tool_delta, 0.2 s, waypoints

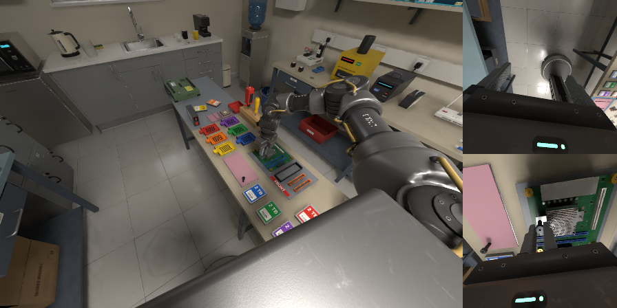R 170 631 542, 0 100 0, 80 0 59, 15. L -549 263 156, 0 100 0, 92 0 39, 110. Base. Camera 701, 0 77 64, 100 0 0

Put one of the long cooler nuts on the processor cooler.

R500500500500500525494 L499500499 B500500499
